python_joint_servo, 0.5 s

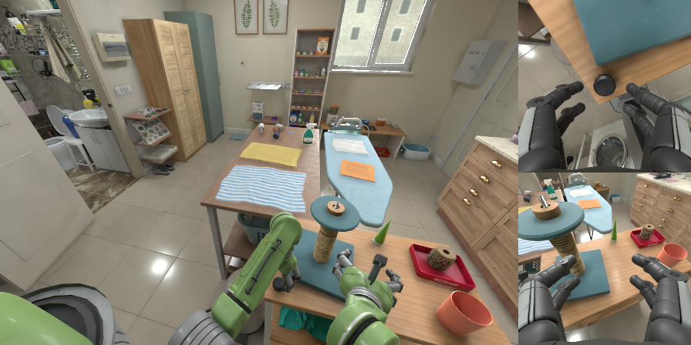R joints -36 -52 72 113 104 105 -88, 458 -138 272, 83 -24 -50, -28 -96 0, 80, tips 19 -48 147, 18 48 146, -18 48 146, -18 -48 146. L joints -17 -22 90 37 48 -133 131, 476 78 75, 0 0 -100, -42 -91 -1, 61, tips 18 38 146, 18 -39 146, -18 -38 146, -18 38 147. Torso joints 820. Camera 116 29 747, 79 27 -55, 33 -95 0
right.servo_j([-0.620, -0.906, 1.252, 1.976, 1.814, 1.838, -1.540])
right.gripper.move(0.080)
right.move_thumb(0.019, -0.048, 0.147)
right.move_index(0.018, 0.048, 0.146)
right.move_middle(-0.018, 0.048, 0.146)
right.move_ring(-0.018, -0.048, 0.146)
left.servo_j([-0.297, -0.377, 1.570, 0.641, 0.845, -2.314, 2.280])
left.gripper.move(0.061)
left.move_thumb(0.018, 0.038, 0.146)
left.move_index(0.018, -0.039, 0.146)
left.move_middle(-0.018, -0.038, 0.146)
left.move_ring(-0.018, 0.038, 0.147)
torso.move(0.820)

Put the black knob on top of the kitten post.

right.servo_j([-0.620, -0.928, 1.284, 1.962, 1.815, 1.835, -1.537])
left.servo_j([-0.297, -0.357, 1.469, 0.685, 0.801, -2.248, 2.237])
left.gripper.move(0.047)
left.move_thumb(0.018, 0.031, 0.147)
left.move_index(0.018, -0.031, 0.147)
left.move_middle(-0.018, -0.031, 0.147)
left.move_ring(-0.018, 0.030, 0.147)
torso.move(0.817)
